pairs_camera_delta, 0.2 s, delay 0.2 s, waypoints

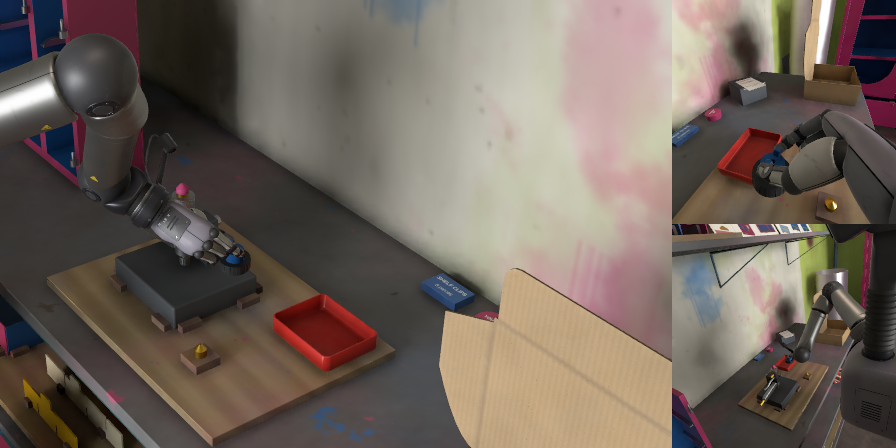R -145 32 1564, 58 36 73, 58 44 -68, 11, tips 17 22 104, 13 54 105, 6 38 53, -9 36 47. Base. Camera 1003, 4 -86 -51

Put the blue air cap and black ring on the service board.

position x=+31 y=+120 z=+13 rotation rx=-0.1 ry=+0.0 rz=+0.0 grip=-11 thumb thumb_x=-1 thumb_y=+19 thumb_z=-6 index index_x=+3 index_y=-18 index_z=-7 middle middle_x=+0 middle_y=+0 middle_z=+0 ring ring_x=+0 ring_y=-1 ring_z=+0 | base forward=+0 left=+0 turn_left=+0.0
